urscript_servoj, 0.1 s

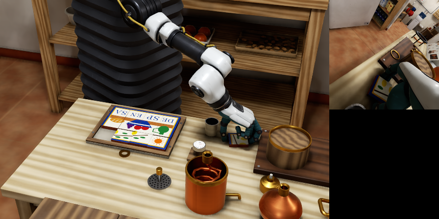R joints 35 -4 45 26 -54 -53, 578 -117 776, 0 0 -100, 73 69 0, 61, tips 15 9 124, 24 84 126, 7 84 125, -10 40 66, -21 40 59. Torso joints 449. Base. Camera 1172 -1010 1579, -59 59 -56, 71 71 0
servoj([0.6061, -0.0656, 0.7799, 0.4526, -0.9344, -0.9206])
rq_move(93)
set_thumb([0.015, 0.009, 0.124])
set_index([0.024, 0.084, 0.126])
set_middle([0.007, 0.084, 0.125])
set_ring([-0.010, 0.040, 0.066])
set_little([-0.021, 0.040, 0.059])
set_torso([0.449])
set_base([0.000, 0.000, 0.0000])

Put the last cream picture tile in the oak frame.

servoj([0.6147, -0.0679, 0.7606, 0.4538, -0.9241, -0.9245])
rq_move(118)
set_thumb([0.015, 0.013, 0.124])
set_index([0.024, 0.079, 0.126])
set_middle([0.007, 0.080, 0.125])
